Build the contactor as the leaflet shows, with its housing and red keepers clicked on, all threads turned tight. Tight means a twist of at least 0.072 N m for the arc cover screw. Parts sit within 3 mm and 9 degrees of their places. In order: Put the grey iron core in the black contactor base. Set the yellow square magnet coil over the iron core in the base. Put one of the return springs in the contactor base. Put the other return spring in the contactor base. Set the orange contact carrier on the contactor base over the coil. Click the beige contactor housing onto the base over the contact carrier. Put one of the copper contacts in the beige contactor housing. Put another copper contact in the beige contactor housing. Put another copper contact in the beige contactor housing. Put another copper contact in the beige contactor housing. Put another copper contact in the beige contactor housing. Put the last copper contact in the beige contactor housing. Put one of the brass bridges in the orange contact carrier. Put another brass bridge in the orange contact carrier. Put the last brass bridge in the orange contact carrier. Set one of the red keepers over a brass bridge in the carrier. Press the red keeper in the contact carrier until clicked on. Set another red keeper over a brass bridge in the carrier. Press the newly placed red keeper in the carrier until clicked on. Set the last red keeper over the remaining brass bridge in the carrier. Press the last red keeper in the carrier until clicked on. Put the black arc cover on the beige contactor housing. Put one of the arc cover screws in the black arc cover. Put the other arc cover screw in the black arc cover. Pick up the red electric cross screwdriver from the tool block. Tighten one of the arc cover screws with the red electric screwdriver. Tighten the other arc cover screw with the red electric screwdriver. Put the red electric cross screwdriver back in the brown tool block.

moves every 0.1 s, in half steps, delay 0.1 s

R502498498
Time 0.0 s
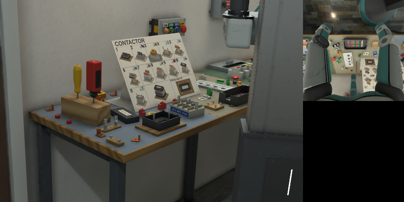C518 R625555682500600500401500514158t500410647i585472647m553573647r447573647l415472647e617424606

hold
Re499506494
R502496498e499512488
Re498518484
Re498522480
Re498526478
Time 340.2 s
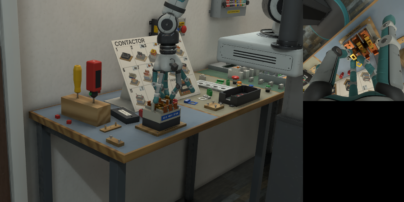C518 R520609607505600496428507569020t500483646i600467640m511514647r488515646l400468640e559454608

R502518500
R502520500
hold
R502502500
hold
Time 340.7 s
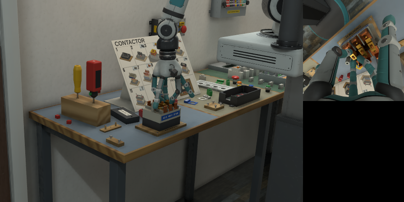C518 R520614607505600496428507569020t500482647i600467640m511514646r488514646l400468640e556457608

hold
Rt500505498m497497499r503497499
Rt500499500m500499500r500499500
Rm500501500r500501500
Rm501501500r499501500
Rt500499500r499502500
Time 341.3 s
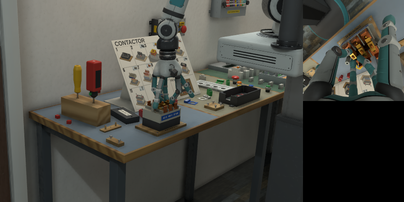C518 R520613607505600496428507569021t500481647i600467640m511514647r488514647l400468640e556457608

Rt500498500m501502500
Rt500497500m502503500r498503500
Rt500498500r498503500
Rr498503500
Rr499501500
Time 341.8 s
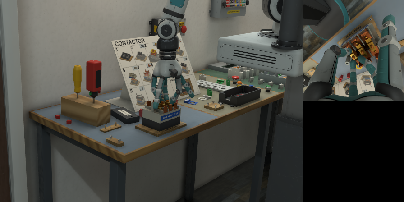C518 R520613607505600496428507569027t500479647i600467640m513516646r486517646l400468640e556457608

R502488500
R502470500
R504452504500502502500i505498496m500501500r501499500l495498496
R505440510502506504500i506498495r501500500l494498495
R504442516505510506500i506498495l493498495
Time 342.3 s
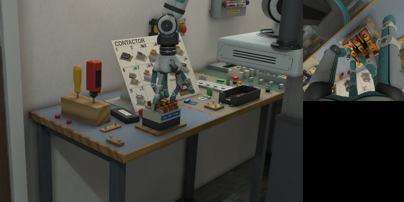C518 R520608607505600496429506570028t500478647i601467639m513517646r486518646l400467640e561453608

R504456518507512505500i508498493l492497493
R503474514507510505500i507498494l493498494
R503488508i506498495l495498495
Rl497499497
hold
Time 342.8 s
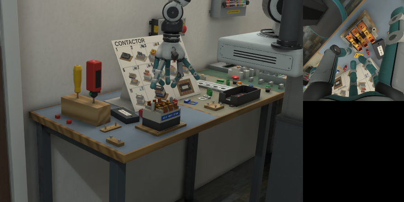C518 R520598610500600500434500575028t500478647i611464630m513517646r486518646l389464631e570447608

hold
B503499500
B513497501
B526493501
B534490501
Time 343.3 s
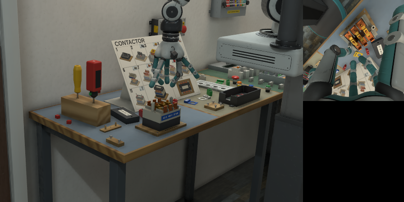C518 R519598612500600500434500575028t500478647i613463629m513517646r486518646l388464629e569447609

B534490501
B525492501
B512496500
hold
hold
